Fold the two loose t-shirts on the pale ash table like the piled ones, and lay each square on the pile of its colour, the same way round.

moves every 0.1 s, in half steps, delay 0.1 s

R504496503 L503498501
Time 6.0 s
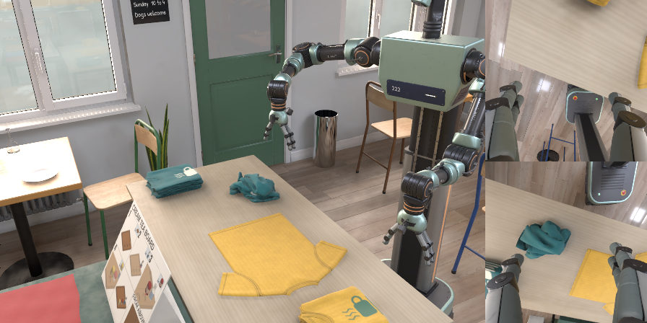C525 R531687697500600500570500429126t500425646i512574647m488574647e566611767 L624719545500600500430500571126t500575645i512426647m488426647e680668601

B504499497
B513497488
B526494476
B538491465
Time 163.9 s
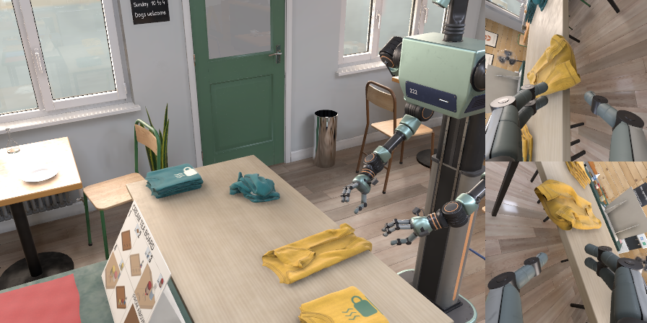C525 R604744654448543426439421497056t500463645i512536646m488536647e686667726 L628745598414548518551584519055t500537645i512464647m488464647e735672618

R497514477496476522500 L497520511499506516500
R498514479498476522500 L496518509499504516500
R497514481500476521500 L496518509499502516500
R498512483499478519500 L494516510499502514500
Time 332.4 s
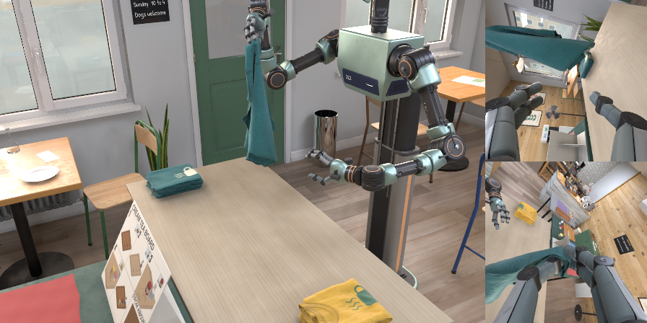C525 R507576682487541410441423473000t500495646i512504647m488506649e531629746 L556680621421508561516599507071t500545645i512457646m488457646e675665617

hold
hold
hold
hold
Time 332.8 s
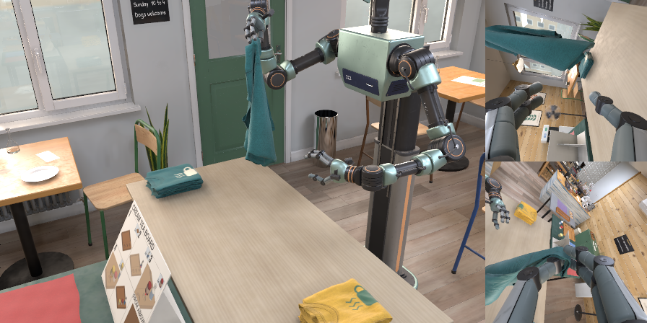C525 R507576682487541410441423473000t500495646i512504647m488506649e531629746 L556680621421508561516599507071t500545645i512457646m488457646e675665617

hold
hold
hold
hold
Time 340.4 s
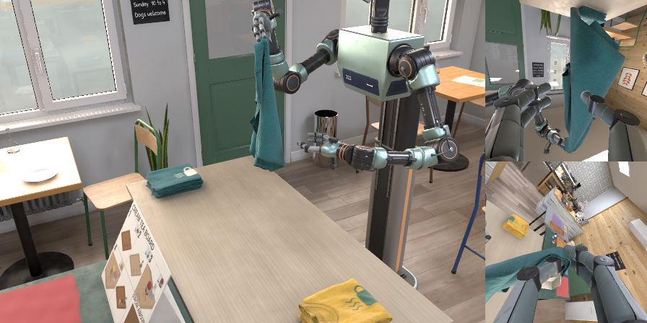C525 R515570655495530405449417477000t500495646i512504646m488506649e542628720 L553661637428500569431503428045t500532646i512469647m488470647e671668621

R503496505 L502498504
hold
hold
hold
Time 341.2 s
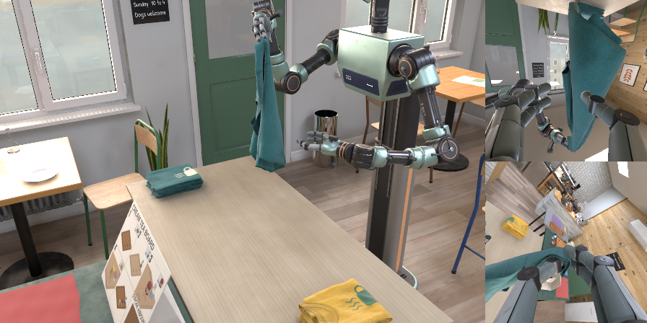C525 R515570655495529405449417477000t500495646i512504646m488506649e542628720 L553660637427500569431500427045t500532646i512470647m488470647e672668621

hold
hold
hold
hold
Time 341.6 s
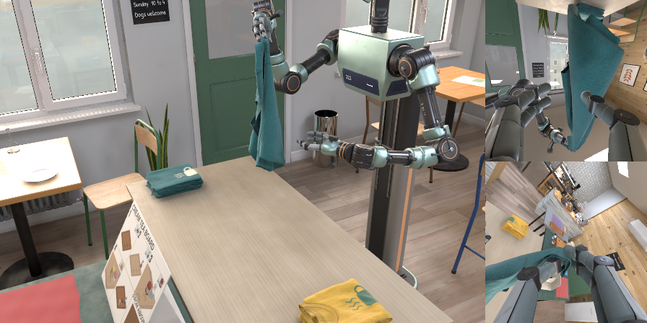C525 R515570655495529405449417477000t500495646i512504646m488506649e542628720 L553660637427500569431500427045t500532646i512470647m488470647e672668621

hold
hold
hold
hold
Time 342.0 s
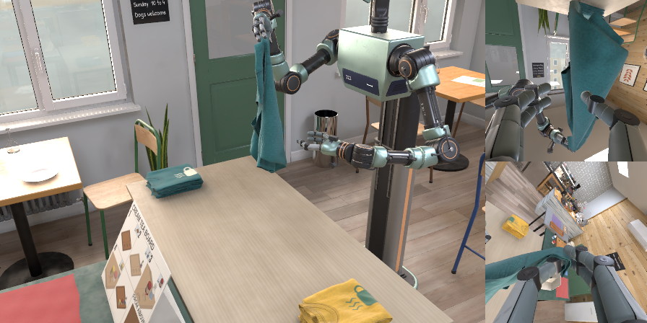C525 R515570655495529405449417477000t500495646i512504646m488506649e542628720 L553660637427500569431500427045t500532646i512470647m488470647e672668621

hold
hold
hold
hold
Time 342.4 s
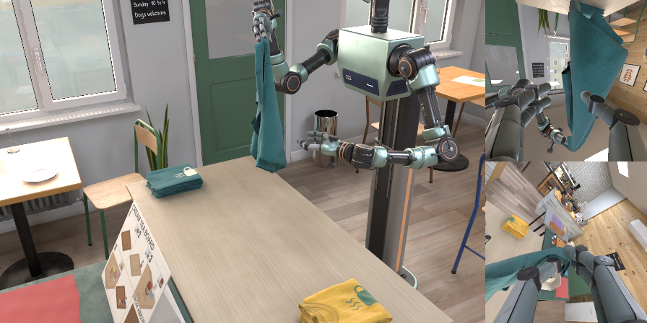C525 R515570655495529405449417477000t500495646i512504646m488506649e542628720 L553660637427500569431500427045t500532646i512470647m488470647e672668621

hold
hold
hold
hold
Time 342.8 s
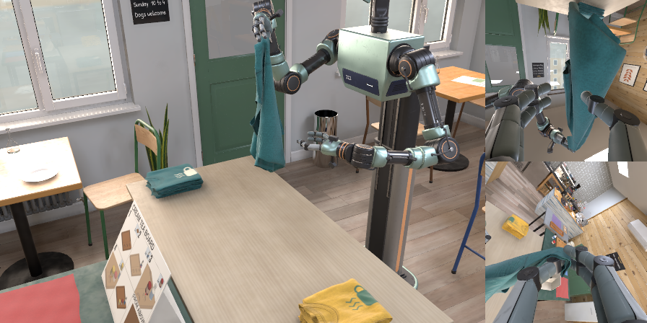C525 R515570655495529405449417477000t500495646i512504646m488506649e542628720 L553660637427500569431500427045t500532646i512470647m488470647e672668621

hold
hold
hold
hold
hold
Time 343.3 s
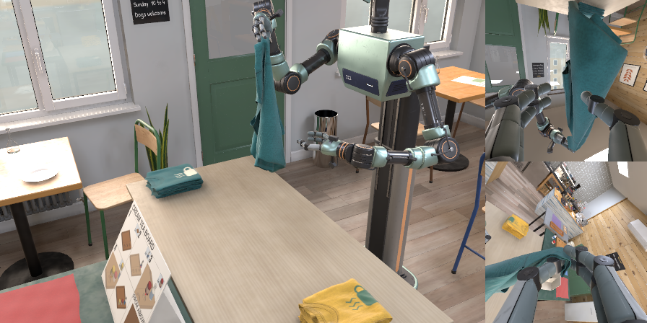C525 R515570655495529405449417477000t500495646i512504646m488506649e542628720 L553660637427500569431500427045t500532646i512470647m488470647e672668621

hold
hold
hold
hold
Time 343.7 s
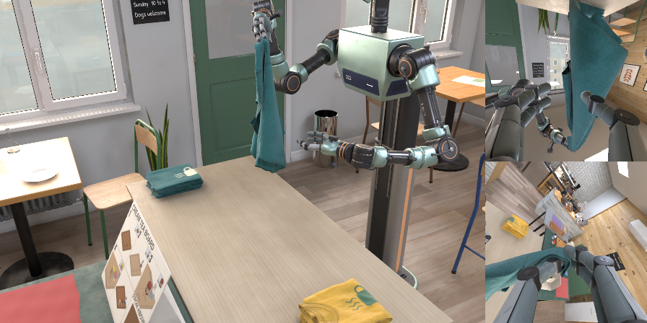C525 R515570655495529405449417477000t500495646i512504646m488506649e542628720 L553660637427500569431500427045t500532646i512470647m488470647e672668621

L500496513500498500500
L499494523500496500500
L497492533500494500500
L497492538500492500500
L495492541500490500500
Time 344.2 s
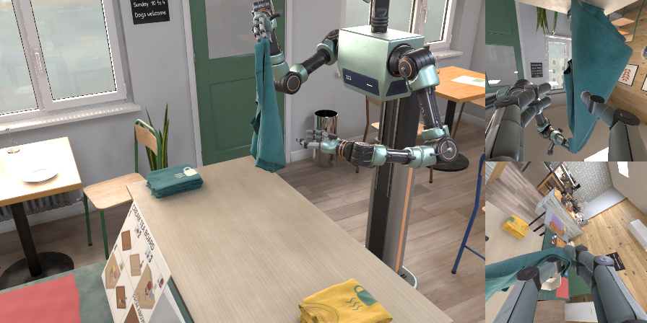C525 R515570655495529405449417477000t500495646i512504646m488506649e542628720 L552659642425500566434500425045t500532646i512470647m488470647e672671627

L492492540500490500500
L487494541500490500500
R502498504 L483494541498490501500
L479494538497492499500
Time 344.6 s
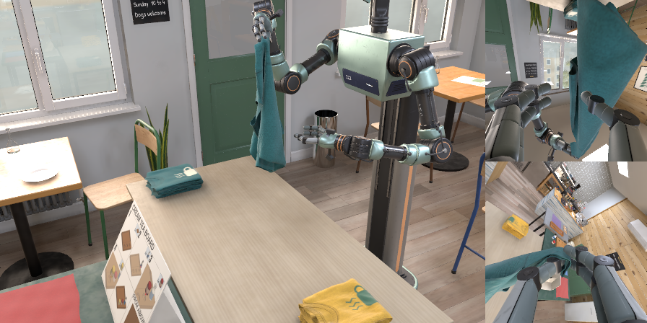C525 R515570655495529405449417477000t500495646i512504646m488506649e542628720 L550658650420499561439500420045t500532646i512470647m488470647e670675640

L473494535499496498500t500499500i500501500
L468496528500498500500t500496499i500503499m500503499
L464500526t500499500i500501500m500501500
L465500523t500497500i500503500m500503500
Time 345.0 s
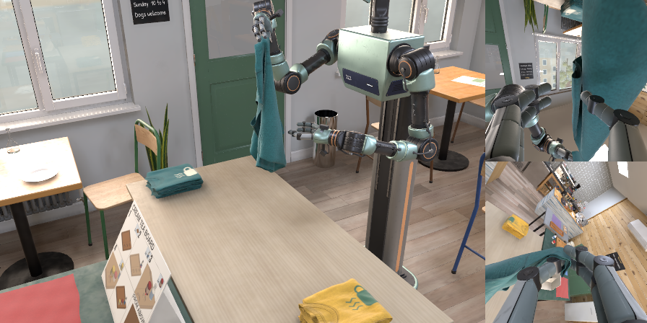C525 R515570656495529405449417477000t500495646i512504646m488506649e542628720 L544658656418500558442500418042t500530645i512471646m488471646e661678653

L467498520t500500501i500500501m500500501
L469498519t500496500i500503500m500503500
L473498517t500499500i500501500m500501500
L476498515
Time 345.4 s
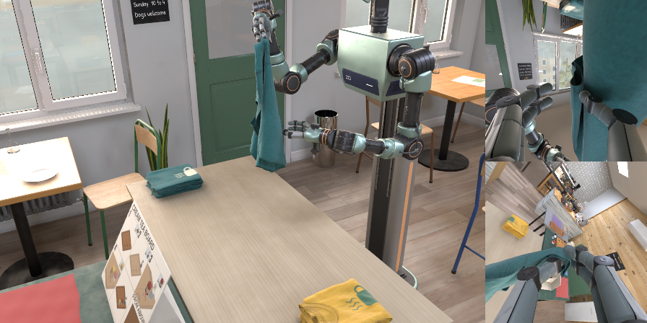C525 R515570656495529405449417477000t500495646i512504646m488506649e542628720 L536658660419500558442500419038t500528646i512472647m488472647e652678661

L481498512t500498500i500503500m500503500
L489498506t500496499i500503499m500503499
L496498500t500497500i500503500m500503500
L500498496t500496499i500503499m500503499
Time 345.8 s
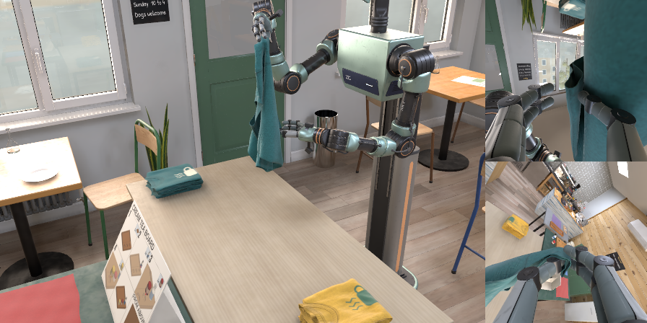C525 R515570656495529405449417477000t500495646i512504646m488506649e542628720 L533658662419500558442500419033t500525645i512475646m488475646e649678663

L500498496t500490497i500508498m500508498
L500498496t500496500i500504500m500504500
L498498496t500498501i500503501m500503501
Lt500499502i500502501m500502501
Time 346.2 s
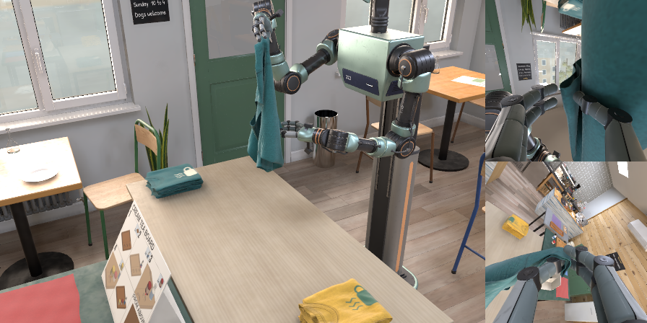C525 R515570656495529405449417477000t500495646i512504646m488506649e542628720 L532658661419500558442500419021t500518644i512480645m488480645e649678662

L499498498t500497501i500504501m500503501
L500498496t500496500i500505500m500504500
L500498496t500495500i500505500m500504500
L500498496t500495500i500505500m500505500
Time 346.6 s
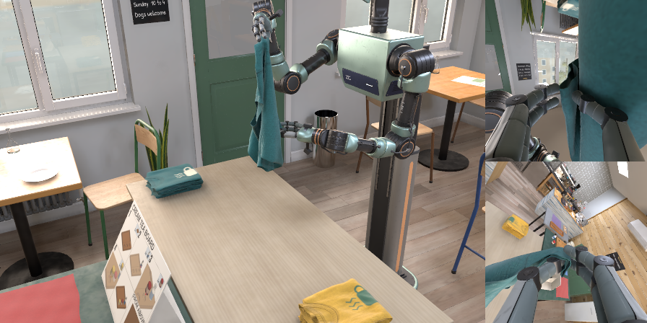C525 R515570656495529405449417477000t500495646i512504646m488506649e542628720 L531658660419500558442500419016t500516645i512484647m488483647e648678660

L499498498t500495500i500505500m500505500
L499498498t500495500i500505500m500505500
L499498498t500495500i500505500m500505500
L501498497t500495500i500505500m500505500
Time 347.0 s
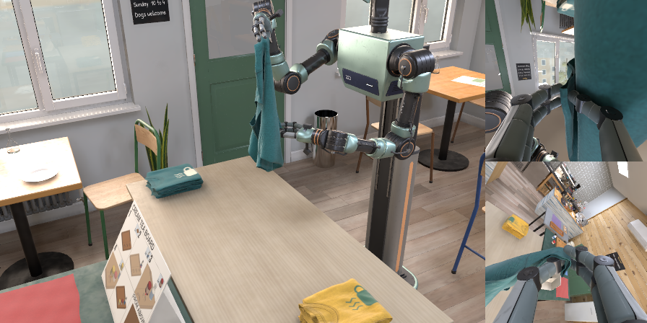C525 R515570656495529405449417477000t500495646i512504646m488506649e542628720 L531658659419500558442500419004t500510645i512489647m488488647e648678659

Lt500495500i500505500m500505500
Lt500495500i500505500m500505500
Lt500495500i500506500m500506500
Lt500494499i500507499m500506499
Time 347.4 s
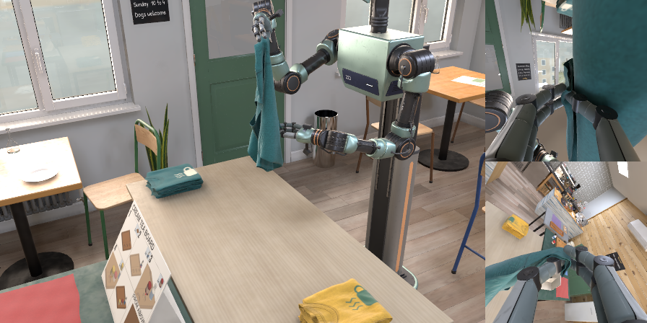C525 R515570656495529405449417477000t500495646i512504646m488506649e542628720 L531658659419500558442500419000t500507647i512493648m488492648e648678659

Lt500498499m500508499
Lt500487494i500511495m500510496
Lt500478488i500518491m500516492
Lt500471483i500523488m500521488
Li500523488
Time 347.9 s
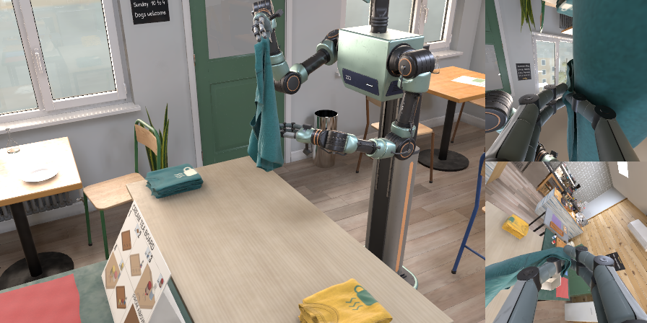C525 R515570656495529405449417477000t500495646i512504646m488506649e542628720 L531658659419500558442500419000t500506647i512494648m488495648e648678659

hold
hold
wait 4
R502498504 L503496501502500499500
R495504507 L504492500506502494500
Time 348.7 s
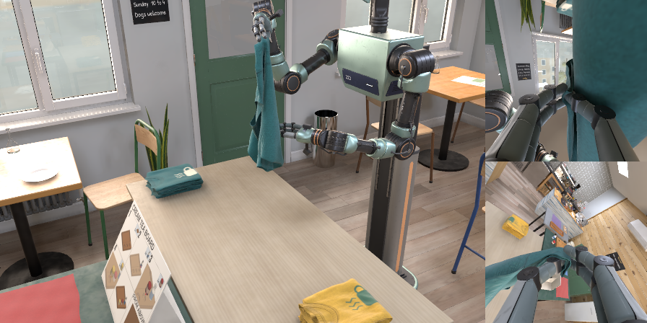C525 R515570656495529405449417477000t500495646i512504646m488506649e542628720 L531658659419500558442501419000t500506647i512494648m488495647e648678659

R486510512502500499500 L509486500513504491500
R481514515 L511482499519506488500
R477516517501500497500 L512478496521506484500
R475518518 L512478496522506482500
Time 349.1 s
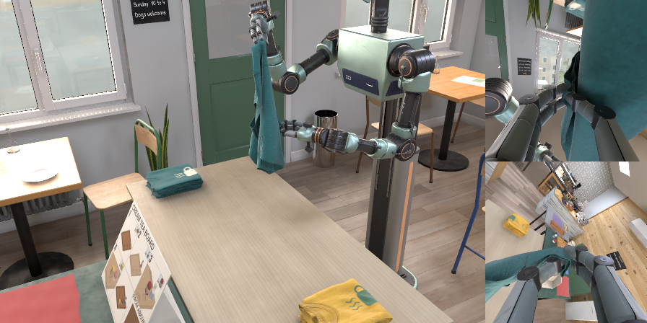C525 R511573658495530405449418476000t500495646i512504646m488506649e540630725 L532655658421500561440515422000t500506647i512494648m488495647e648678655

R474520518501502497500 L513476495524508481500
R474520518504502498500 L514476497525508480500
R472522519 L515472494527508479500
R470524520502500499500 L515470494526508477500
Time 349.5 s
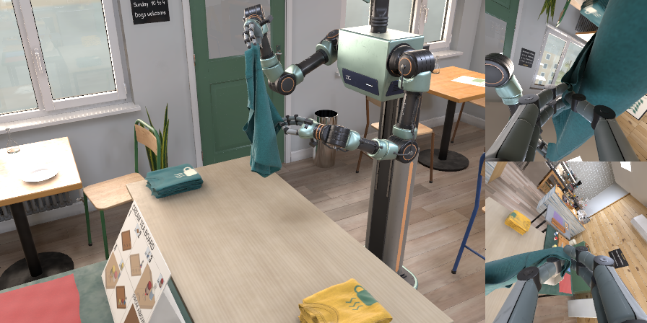C525 R505578662495532405447419476000t500495646i512504646m488506649e538632731 L535650657424500565440538430000t500506647i512494648m488495647e647678649

R470526520501502497500 L513472495525508475500
R474522518501502497500 L512476496522506477500
R482516514 L510480497517506482500
R486512512502500499500 L510482497515504485500
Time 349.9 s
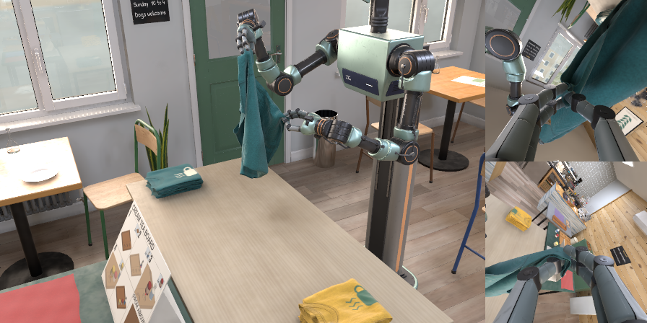C525 R499583665495533406446420475000t500495646i512504646m488506649e536634737 L537645656427502569444558440000t500506647i512494648m488496647e646677643

R488512511 L510484497513504486500
R486514512502502499500 L508484498513504486500
R486516512 L508482498515504485500
R486516512501500497500 L507482496514504484500
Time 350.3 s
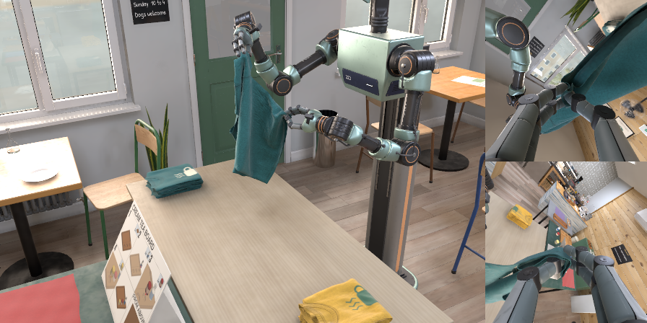C525 R496586667494534406445420475000t500495646i512504646m488506649e535635740 L538642655430502571450569448000t500505646i512494648m488496647e646677640

R487516514501500497500 L507482496514504484500
R489516513 L507482496514504484500
R488516511502502499500 L508482498514504484500
R488516511 L508480498513504482500
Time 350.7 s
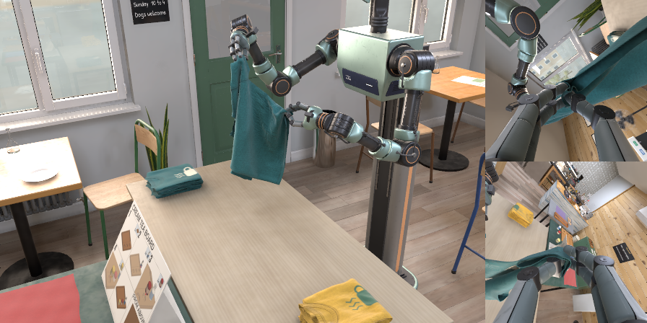C525 R492590670494535406443422474000t500495646i512504646m488506649e535636743 L539639654432504573457579457000t500505646i512494648m488496647e644675635

R488516511502500499500 L507480496513502482500
R489518513502500499500 L507480496515502481500
R489518513 L507482496515502481500
R490518512502502499500 L505482497513504482500
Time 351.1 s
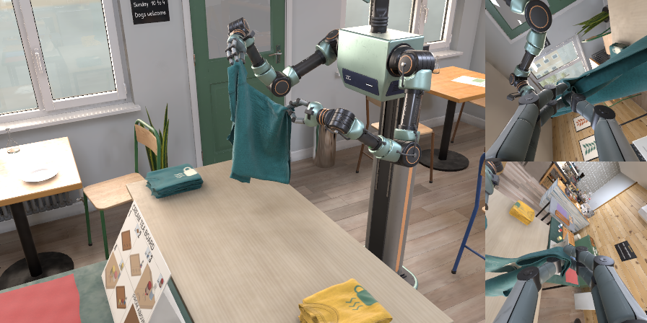C525 R489594672494536407443422474000t500495646i512504646m488506649e535638746 L540635654434506575469589466000t500505646i512494648m488496647e643674631

R492518511 L504480495513504482500
R492520511501500497500 L504480495513502482500
R492520511501500497500 L504480495513502482500
R492520511501500497500 L505480497512502480500
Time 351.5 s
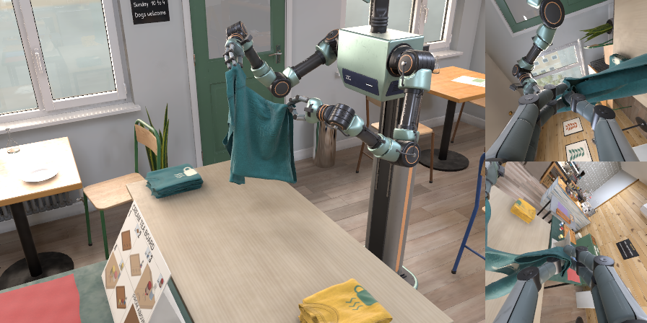C525 R487599674494537407441423473000t500495646i512504646m488506649e535639749 L541631652436507577480595475000t500505646i512494648m488496647e641672627

R494520510503500496500 L504480495512502480500
R494522510503500496500 L504480495512502480500
R496522509503500496500 L504480495512502480500
R496522509 L504480495512500480500
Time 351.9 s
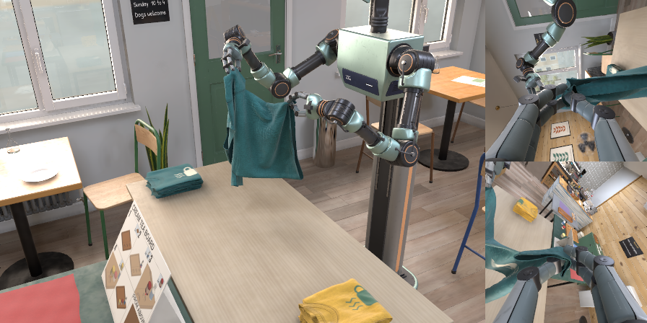C525 R485604676495538408439425472000t500495646i512504647m488506649e536641751 L541628651439510578494598483000t500505646i512494648m488496647e638670624

R497522511501500497500 L503480496512500480500
R498522510503500496500 L502480495512500480500
R498524510502500495500 L502480495512500480500
R498524510 L502480495511500478500
